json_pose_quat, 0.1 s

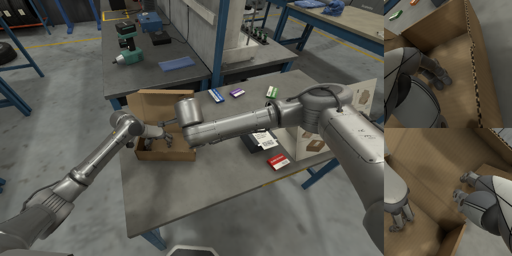R 591 73 148, 1 0 -100, 98 20 1, 39, tips 30 104 101, 29 155 104, 6 165 109, -19 156 105. L 586 188 18, 1 -1 -100, -40 92 -1, 74, tips 11 -5 134, 25 -95 135, 6 -96 135, -11 -43 71. Base. Head 3 49. Camera 130 4 697, 65 4 -76, 6 -100 0
{"right": {"position": [0.591, 0.073, 0.148], "rotation": [0.002, 0.631, 0.776, 0.003], "gripper": 0.039, "thumb": [0.030, 0.104, 0.101], "index": [0.029, 0.155, 0.104], "middle": [0.006, 0.165, 0.109], "ring": [-0.019, 0.156, 0.105]}, "left": {"position": [0.586, 0.188, 0.018], "rotation": [0.004, -0.204, 0.979, -0.003], "gripper": 0.074, "thumb": [0.011, -0.005, 0.134], "index": [0.025, -0.095, 0.135], "middle": [0.006, -0.096, 0.135], "ring": [-0.011, -0.043, 0.071]}, "base": [0.000, 0.000, 0.000], "head": [0.059, 0.858]}

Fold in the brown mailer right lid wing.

{"right": {"position": [0.574, 0.074, 0.148], "rotation": [0.002, 0.630, 0.777, 0.003], "gripper": 0.041, "thumb": [0.031, 0.104, 0.101], "middle": [0.006, 0.168, 0.104], "ring": [-0.019, 0.156, 0.106]}, "left": {"position": [0.584, 0.189, 0.005], "rotation": [0.001, -0.203, 0.979, -0.013], "gripper": 0.073, "thumb": [0.011, -0.006, 0.134], "middle": [0.006, -0.095, 0.135]}}
